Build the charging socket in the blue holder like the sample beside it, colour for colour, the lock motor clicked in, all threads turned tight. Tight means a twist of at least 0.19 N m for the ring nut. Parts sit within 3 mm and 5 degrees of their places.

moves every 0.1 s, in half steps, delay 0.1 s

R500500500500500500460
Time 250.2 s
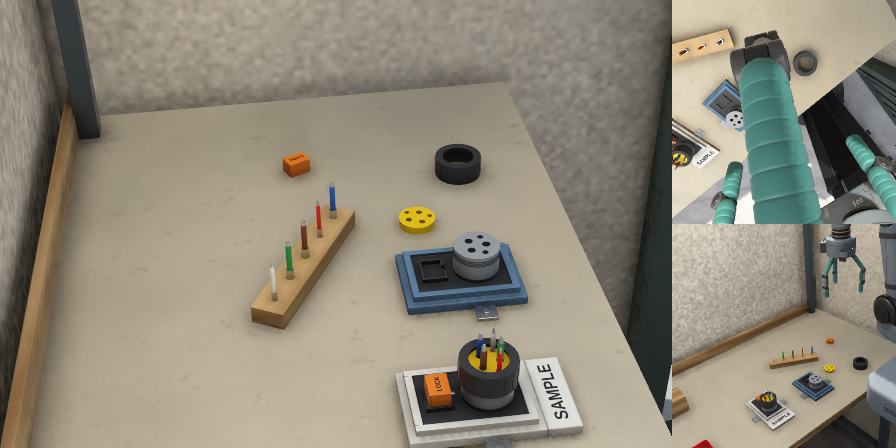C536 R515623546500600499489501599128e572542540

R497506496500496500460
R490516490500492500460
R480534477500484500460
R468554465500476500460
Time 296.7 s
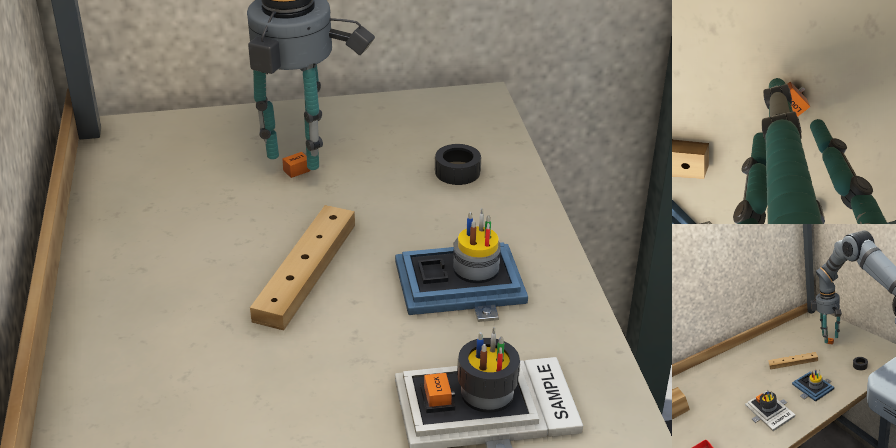C536 R479695560500600500448500585054e523583557

hold
R500506500
R502516500500502500500
R502522500
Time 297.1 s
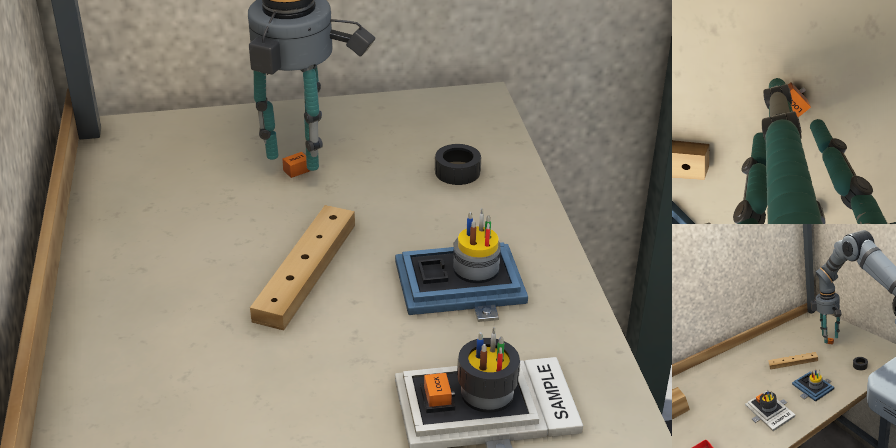C536 R479696560500600500448500586054e523584556

R500524500
R500520500500500500460
R500512500500500500460
R500506500500500500460
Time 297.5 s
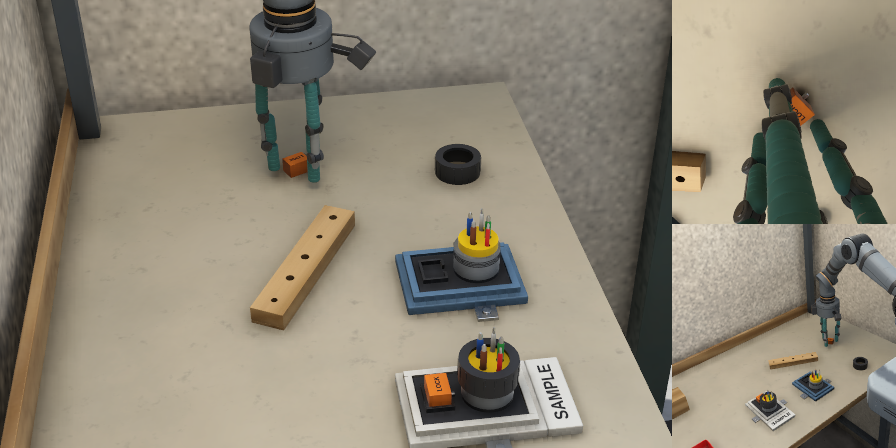C536 R480700560500600500449500586053e521586556

R500502500500500500460
R500500500500500500460
R500500500500500500463
R500496500
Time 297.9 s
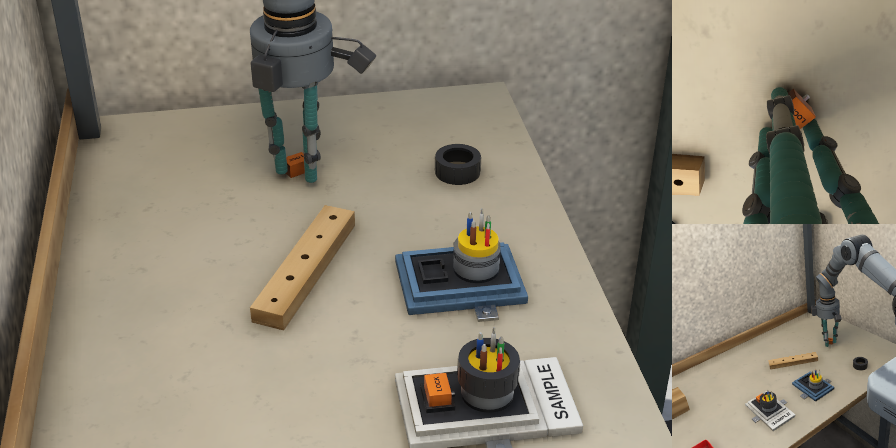C536 R479701560500600500449500586036e521587556

R500488500
R503478495500508502500
R508472486500520500500
R519466468500538500500e520470484
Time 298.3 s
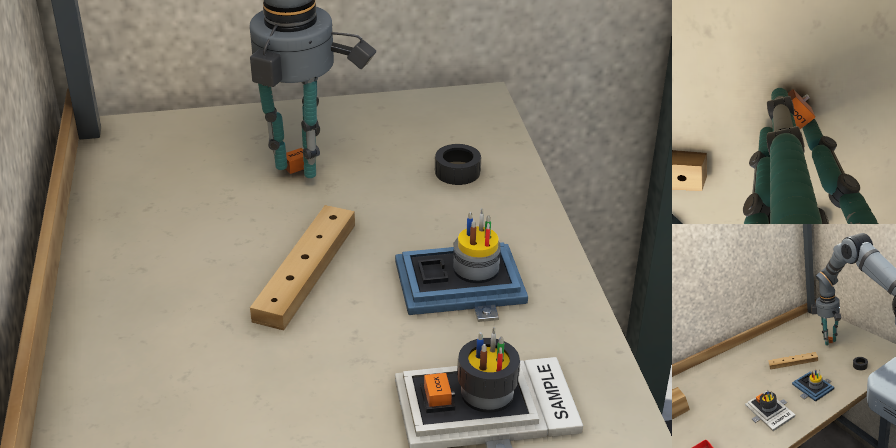C536 R480698559500600500453500588035e523583556

R531462446500558500500
R543464430500572500500
R547468421500578500500
R547474419500580498500
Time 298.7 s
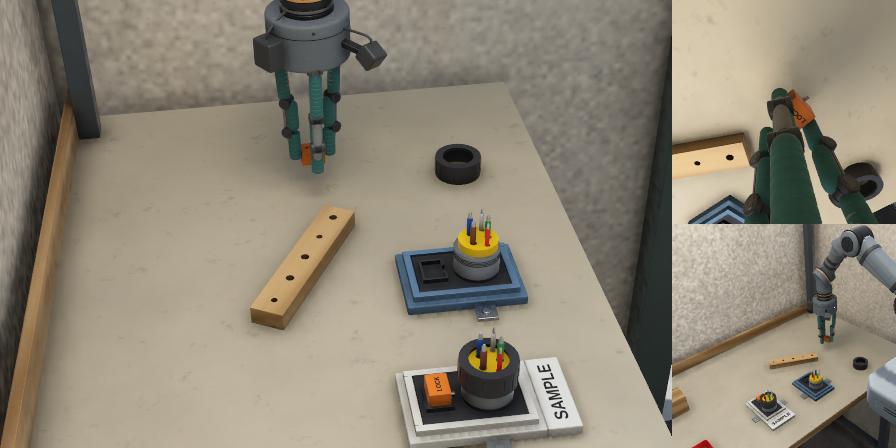C536 R487690547499600500495500600035e529573547

R547476419498580498500
R549480419498580498500
R551482418500580500500
R551486416500578500500
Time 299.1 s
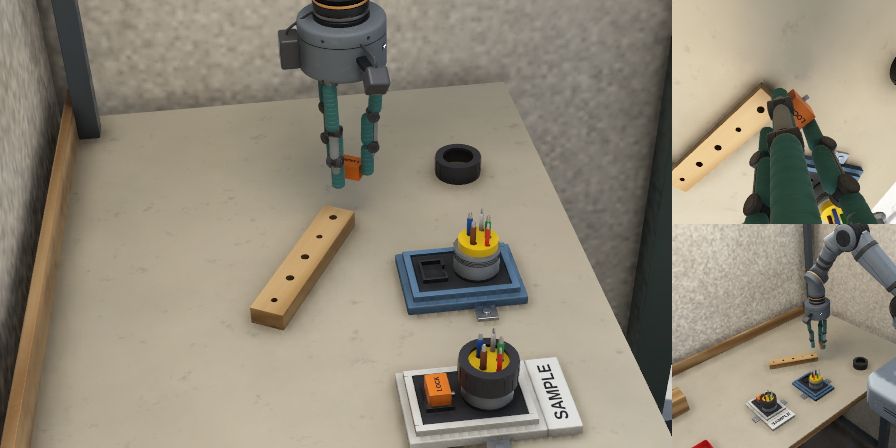C536 R497685529500600500552500585035e535566536

R549488417500578500500
R549492417500580498500
R549496417498580498500
R546506423498568500500
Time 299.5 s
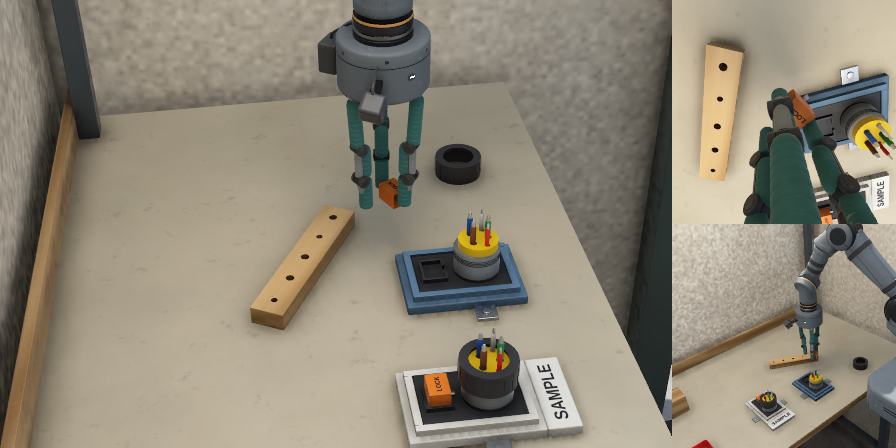C536 R508683511500600500591500542035e540562523

R540520436500548500500
R527532457500528500500
R511540480500514498500
R501538496
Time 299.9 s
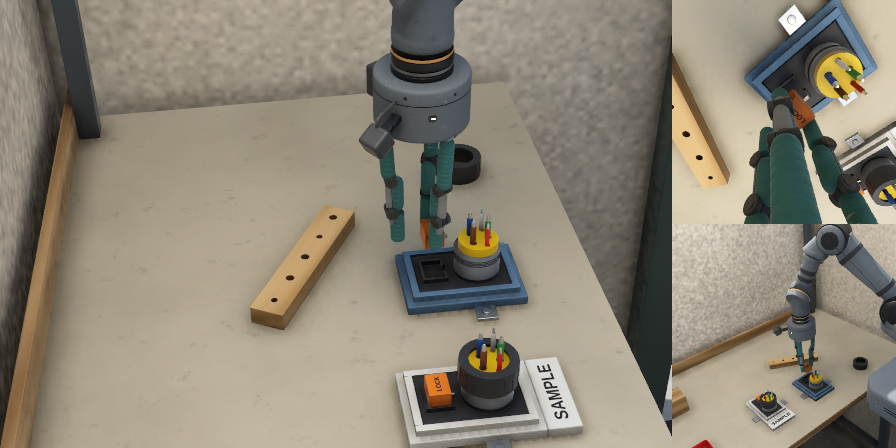C536 R515688499500600501599500512035e540564513

R500530502498500500500
R500518502
hold
hold
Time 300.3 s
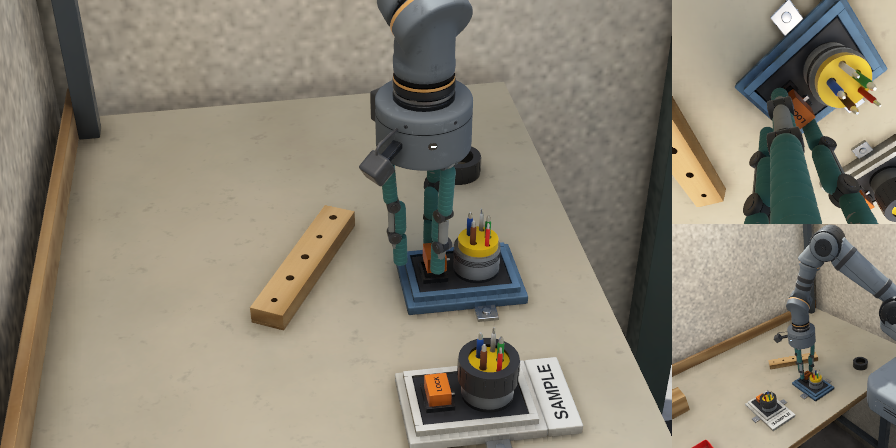C536 R515694499500600500599500512035e538567512

hold
hold
R500500500
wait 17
R498506502500502498500
R498512502
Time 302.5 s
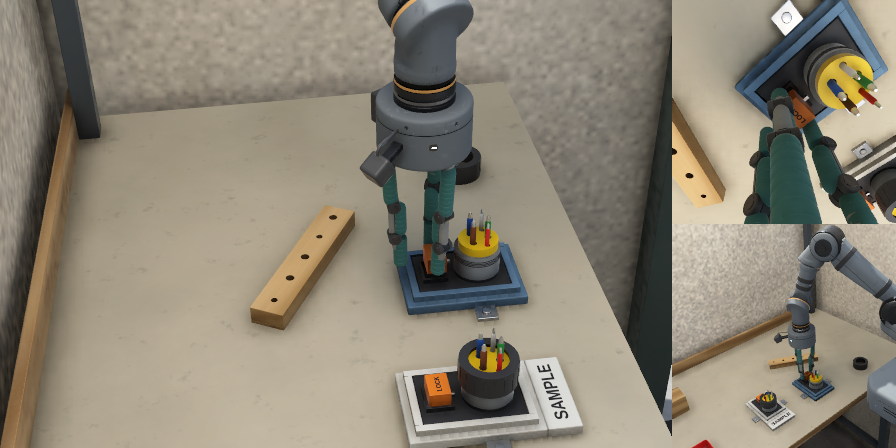C536 R515694499500600500599500511035e537568512

R498512502
R498510500
R500508500
R500508500
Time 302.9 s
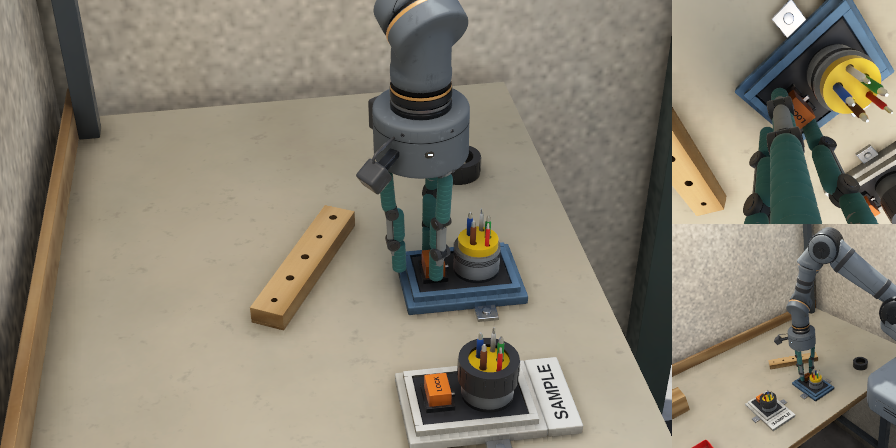C536 R515696500501600500599499511035e536570512

hold
hold
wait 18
R500514500
R502522500
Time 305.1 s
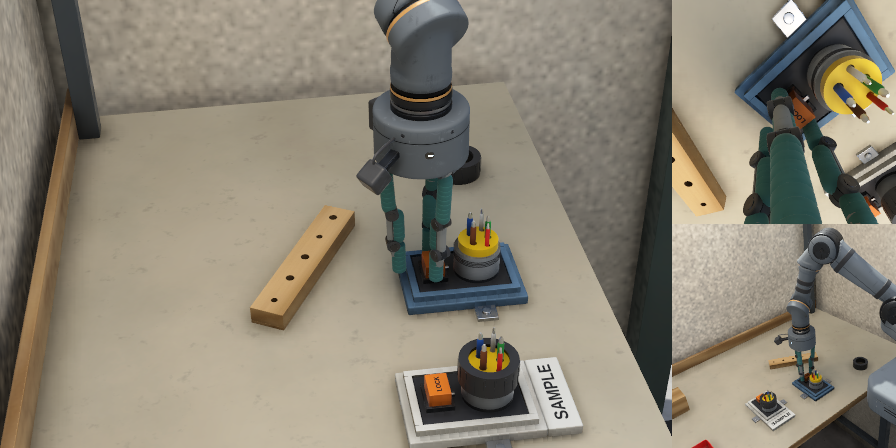C536 R515696500501600499599499511035e536570512

R502528500
R500536500
hold
R495504497500500500510
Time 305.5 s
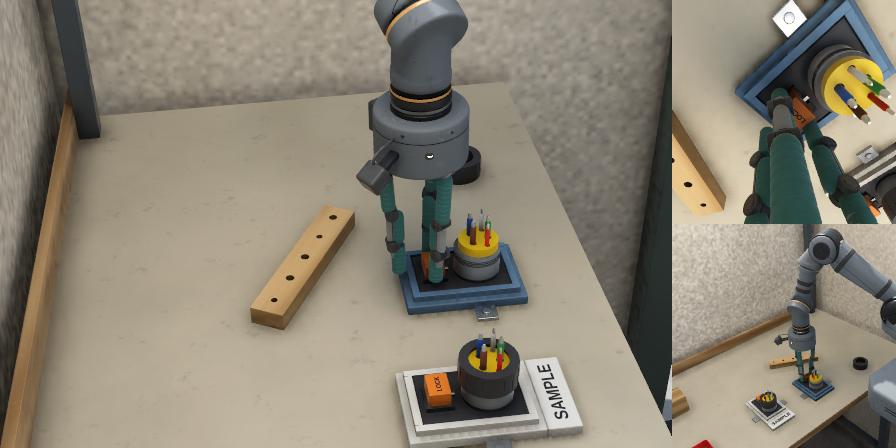C536 R515697500501600499599499511035e535570512

hold
hold
R502500500500500500495
hold
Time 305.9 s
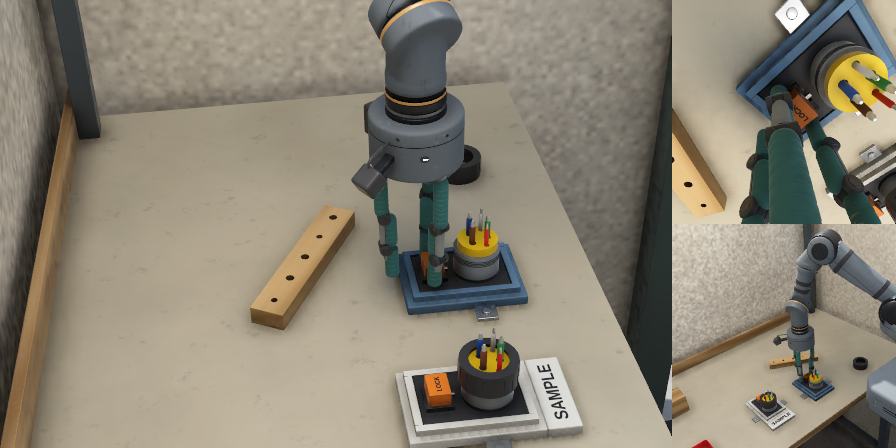C536 R514697499501600499599499511045e535570512

hold
hold
R500500498500500502514
hold
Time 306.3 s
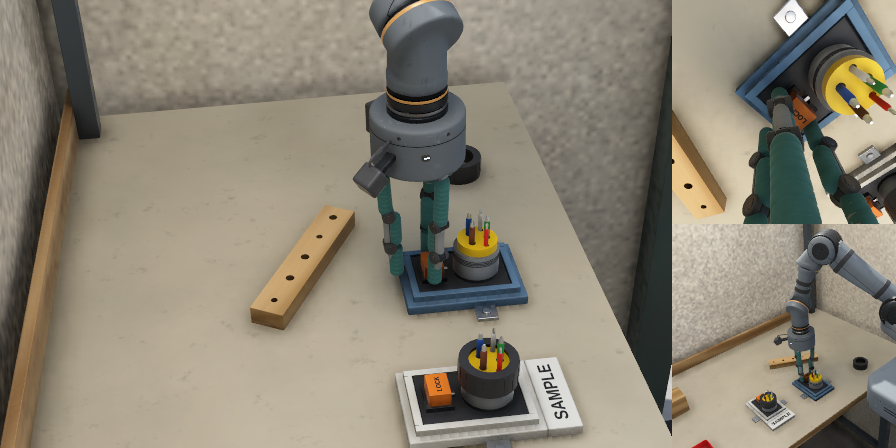C536 R514697500502600500599499511036e535570512

R500502498
hold
R500500502
R502496502
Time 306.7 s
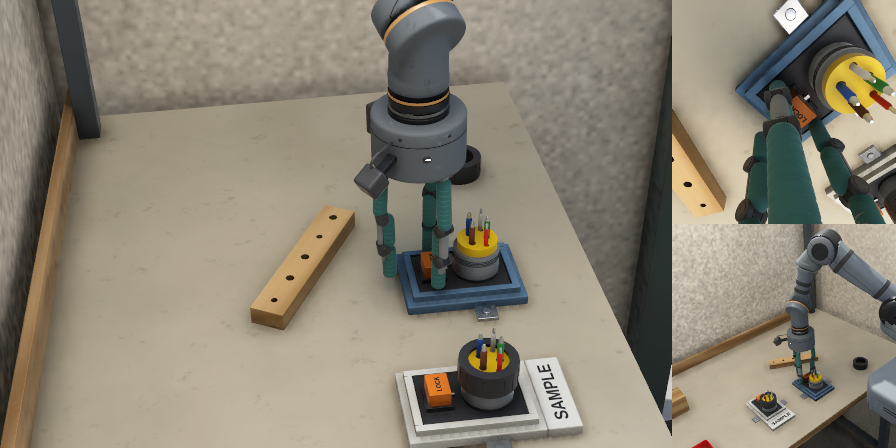C536 R514697499501600500599499511051e535570512

R505494503500502502500
R505496503
hold
hold
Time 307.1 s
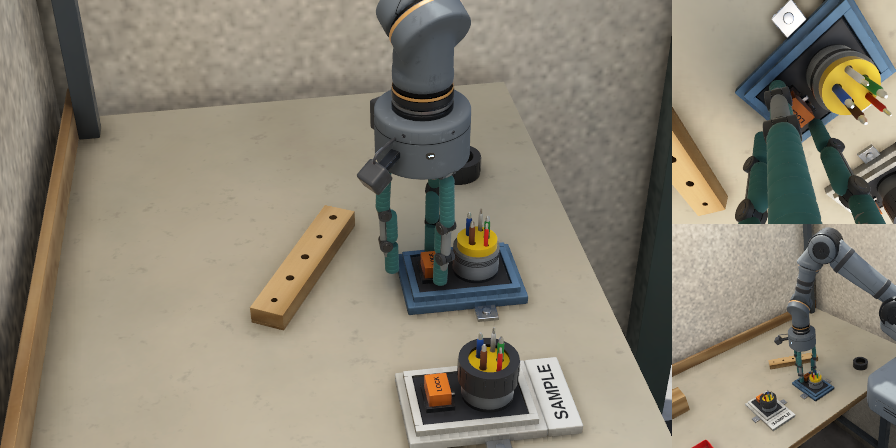C536 R515696500500600500600500510051e536569512

R500500500500500500460
R500500500500500500460
R500500500500500500460
R500500500500500500460
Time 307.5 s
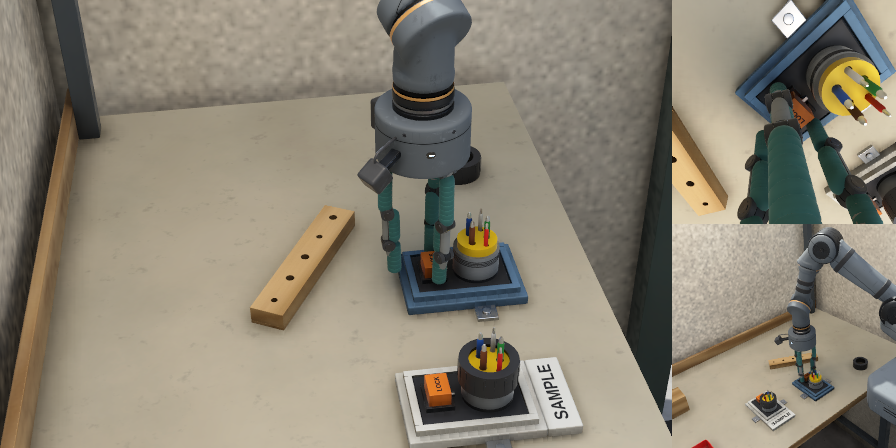C536 R515696500500600500599500510039e536569512

R500502500500500500463
hold
hold
hold
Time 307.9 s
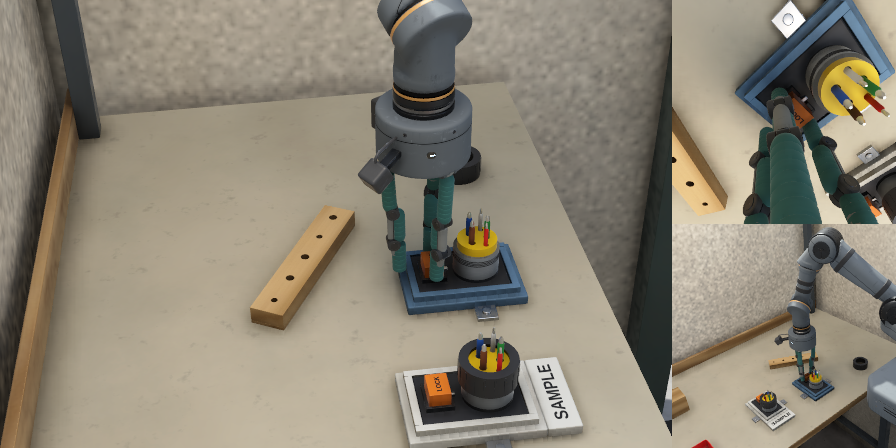C536 R515696500500600500599500510035e536569512

hold
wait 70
R498496500
R498492500
hold
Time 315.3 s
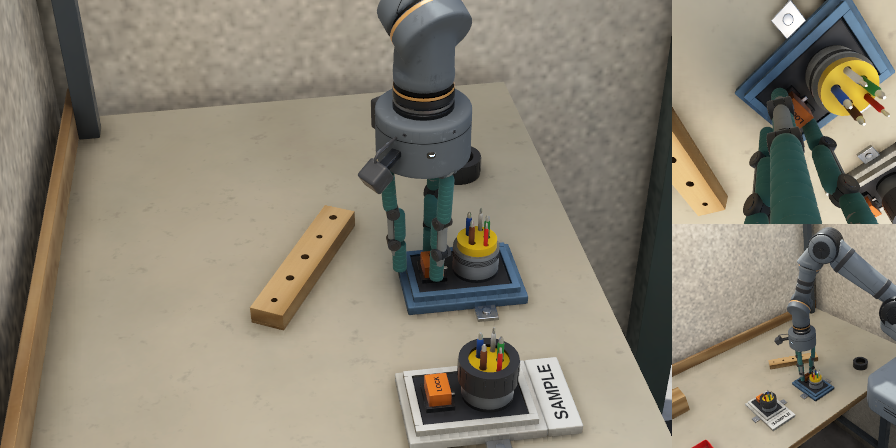C536 R515696500500600500599500510035e536569512

hold
hold
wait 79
R498502498
R500506498500500500510
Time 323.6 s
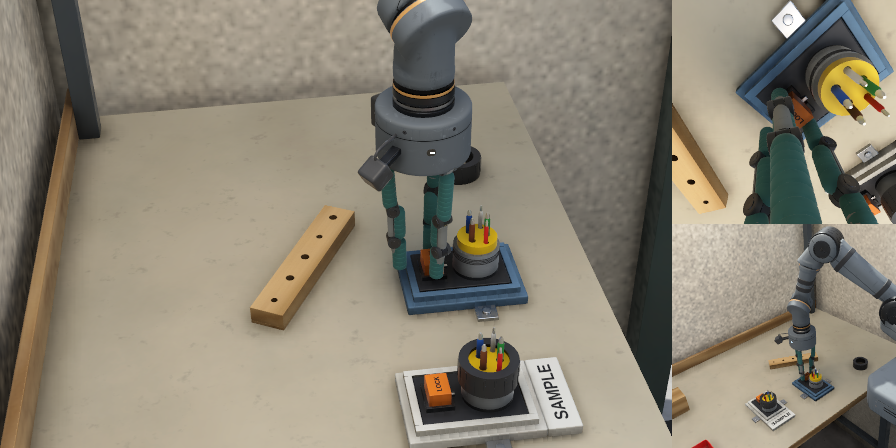C536 R515695500500600500599500510035e536569512

R498506498
R500502500
hold
R502498502
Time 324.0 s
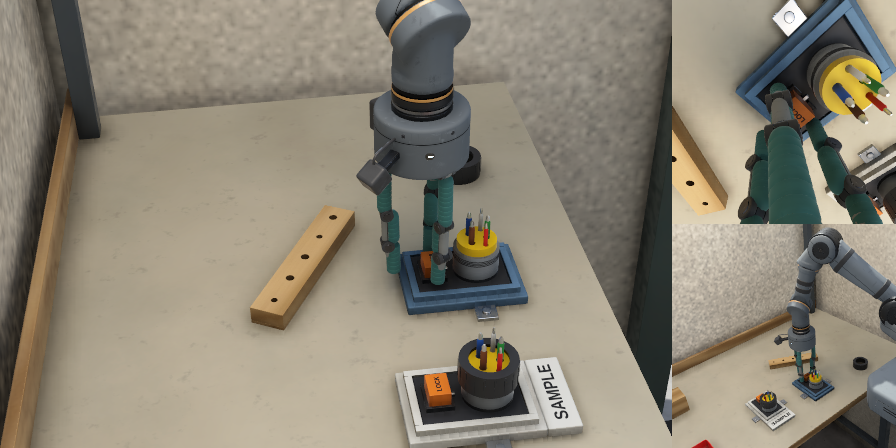C536 R515696500500600500599500510045e536569512

R500486500
R500472500
R500458500
R500448500
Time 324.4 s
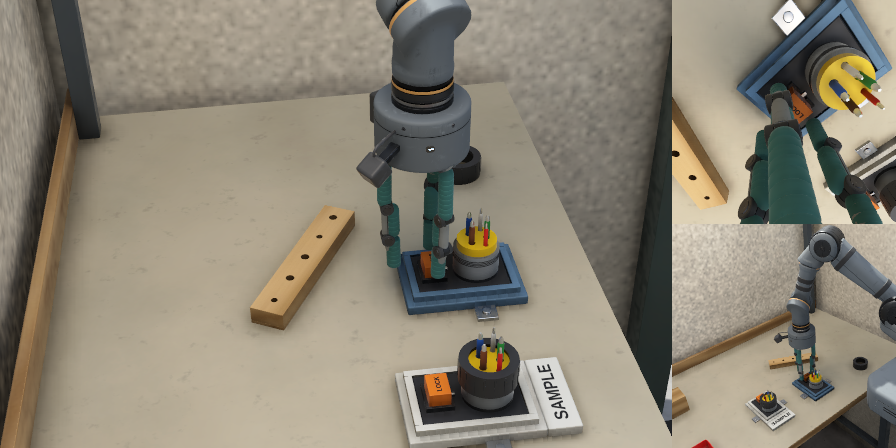C536 R515692500500600500599500510045e539565514

R500440500
R501440506500498500533
R510452533500492500500
R517468564502482500500
